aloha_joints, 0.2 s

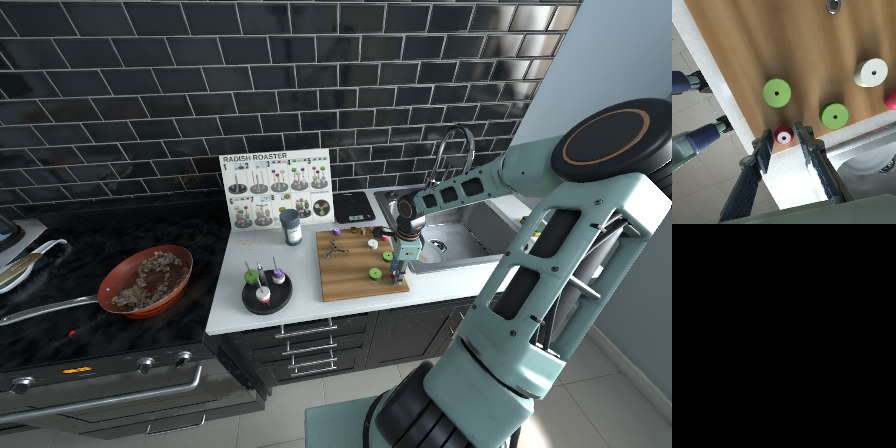R joints 59 42 50 118 -48 43 -60, 433 -138 35, 0 0 -100, 99 -14 0, 39. Torso joints 441. Base. Camera 3 123 669, 74 -11 -67, -14 -99 0
[1.038, 0.732, 0.874, 2.057, -0.842, 0.753, -1.056, 0.29, 0.441, 0.000, 0.000, 0.000]

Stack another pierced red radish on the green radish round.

[1.038, 0.732, 0.874, 2.057, -0.842, 0.753, -1.057, 0.18, 0.441, 0.000, 0.000, 0.000]
